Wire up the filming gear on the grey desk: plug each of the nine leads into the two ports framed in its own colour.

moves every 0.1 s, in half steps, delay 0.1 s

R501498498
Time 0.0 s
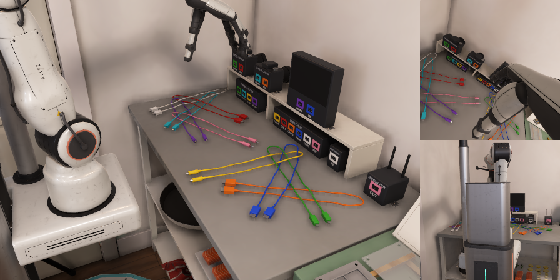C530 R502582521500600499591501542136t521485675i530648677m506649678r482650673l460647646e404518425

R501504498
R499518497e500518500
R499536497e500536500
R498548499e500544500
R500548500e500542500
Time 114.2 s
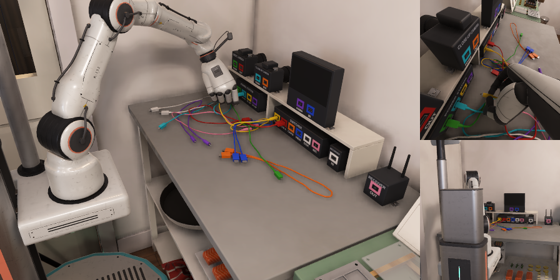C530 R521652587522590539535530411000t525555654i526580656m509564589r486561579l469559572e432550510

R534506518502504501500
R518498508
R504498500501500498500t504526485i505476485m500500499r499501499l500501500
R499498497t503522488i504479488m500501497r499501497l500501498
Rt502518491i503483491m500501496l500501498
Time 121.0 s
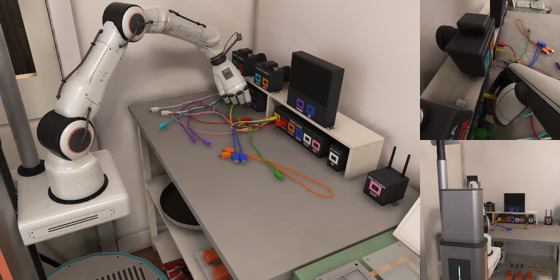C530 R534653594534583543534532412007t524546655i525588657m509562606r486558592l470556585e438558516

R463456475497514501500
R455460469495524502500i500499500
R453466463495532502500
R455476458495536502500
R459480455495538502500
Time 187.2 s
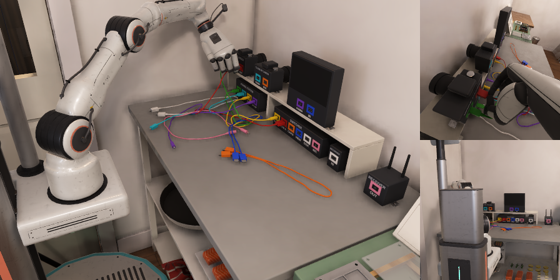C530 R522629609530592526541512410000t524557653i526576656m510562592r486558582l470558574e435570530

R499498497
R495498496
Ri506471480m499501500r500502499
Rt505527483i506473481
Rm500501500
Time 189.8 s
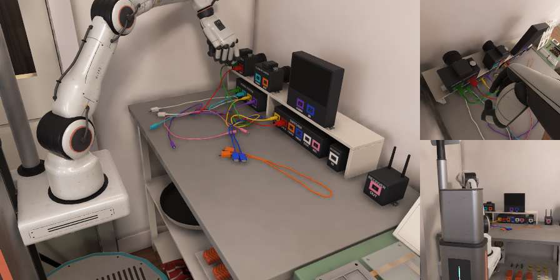C530 R509618603489596525579524444010t524544655i525590657m509562605r486557594l470555585e431553515

R489500486500450520500
R490500484503450519500
R488500483505452518500
R487502481506452516500
R483504479506450516500
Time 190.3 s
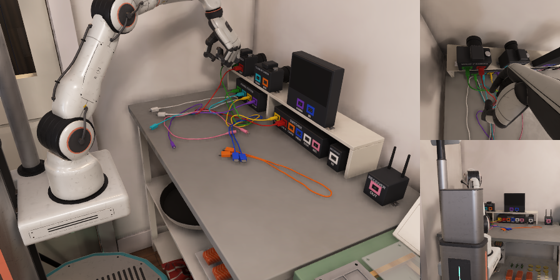C530 R505618599462591514590540485010t524544655i525590657m509562605r486557594l470555585e433550509

R479506479506450516500
R476510480509452515500
R474514480509452515500
R473512477511450514500
R470514475511450514500
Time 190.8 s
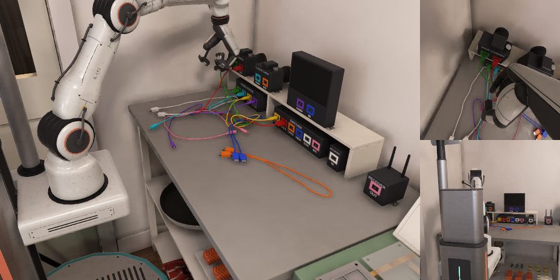C530 R498621593446584498580552530010t524544655i525590657m509562605r486557594l470555585e436549504

R466514474512452512500
R462516472514450513500
R461516469514450513500
R459516468514452513500
R458518466516452514500
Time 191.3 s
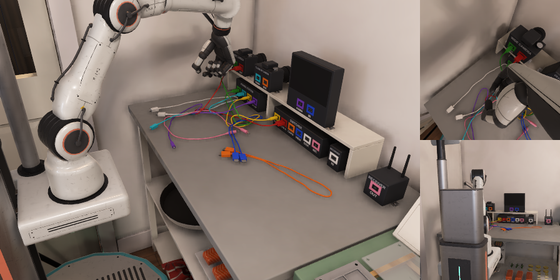C530 R488625586441579480550554568010t524544655i525590657m509562605r486557594l470555585e437547501

R457518465517452512500
R455518464517452512500
R453518463518450513500
R453520463519450511500
R453520463519452511500
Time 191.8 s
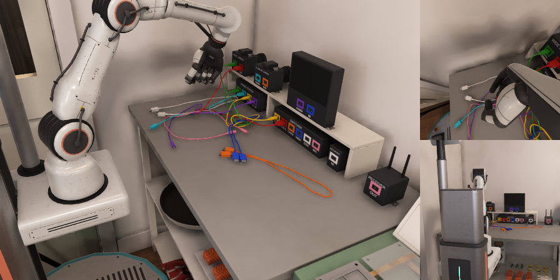C530 R476631576445577467507543590010t524544655i525590657m509562605r486557594l470555585e437546499

R453520463519452511500
R455520464520452509500
R457518465520454509500
R457520465522452510500
R458524466522452510500
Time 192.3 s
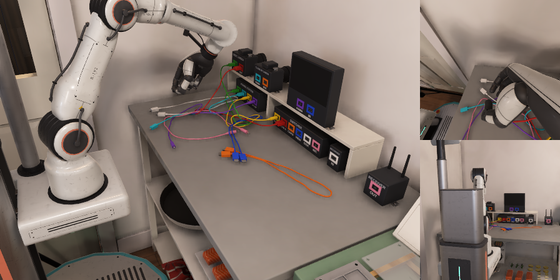C530 R464636567456581461463523590010t524544655i525590657m509562605r486557594l470555585e436545498

R460526467520452509500
R462530467521452507500
R464544468519456506500
R466556469515464507500
R473558472508478506500
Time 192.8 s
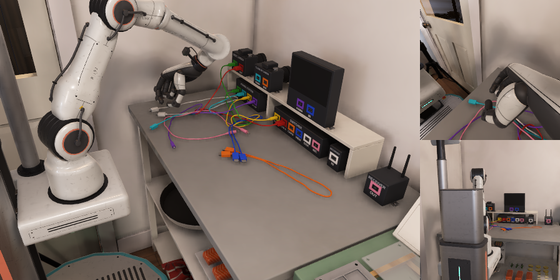C530 R455646559468587462427503568010t524544655i525590657m509562605r486557594l470555585e435546499

R483550479503490503500
R492528488
hold
hold
hold
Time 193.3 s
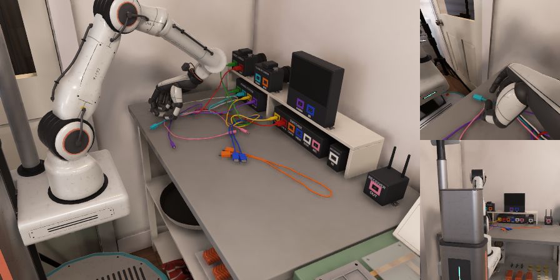C530 R452655555469587461422500563010t524544655i525590657m509562605r486557594l470555585e437548501

hold
R490506484i500498499
R480516471500502500500t500507497i501492497m500500497r500500498l500501498
R478518470t500501499i500498499m500501500r499500500l501500500
R484516477500502500500t501507497i501492497m500500497r500500497l500500498
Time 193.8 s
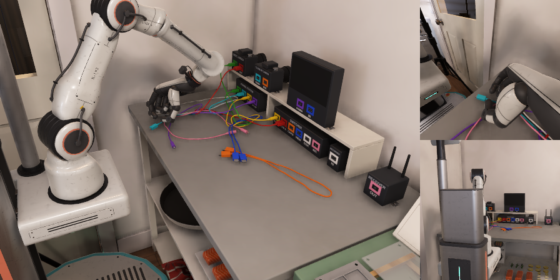C530 R449658552468587461423500564005t524547653i525586655m509561604r486557593l470556584e436547500

R491516487t500498502i500502502m500500502r500500501l500500501
R495514491l500500501
R498512495i499504502
R499510497
R501506498t500499500
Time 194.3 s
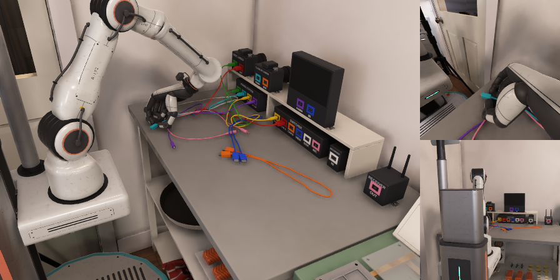C530 R447662550468586461423500564007t524546655i525588657m509561605r486557594l470555585e436546499

hold
R499500497
hold
hold
R499502497t499503500i500497500
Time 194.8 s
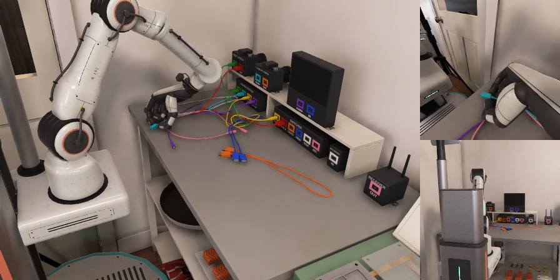C530 R447662550468587461423500564007t525546654i525588656m509561605r486557594l470555585e436546500

Rt500505500i501495500
hold
Ri500495500
R499494497t499502500i500495500
R499486497t499500499i500498499l501500499
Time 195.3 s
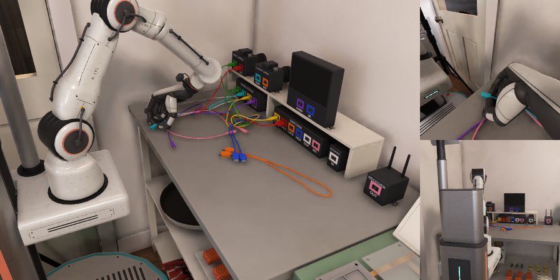C530 R447662550468587461423500564001t525550655i525583657m509561605r486557594l470555585e436546500

R499476497t500506497i501493496m500500496r500501496l501501497
R499470497i501493496m500499495r500500496l501501496
R499466497i501494498r500500496
R499466497m500500495r500500496l501501496
R499476497i501495498m500500495r500500496
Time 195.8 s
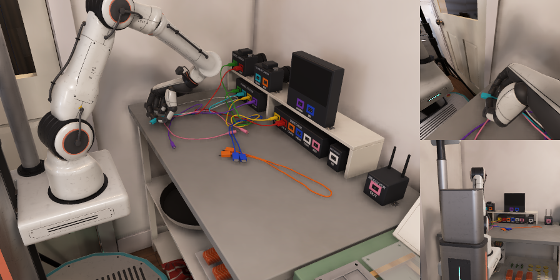C530 R447655550468587462423500564000t524550654i526581656m509560600r486557589l470556581e434544497

Rr500501496l500501497
Rm500500496r500501496l500500497
Rm500500496r500501496l500501497
hold
Rt501505498m500501497r499501497l500501497
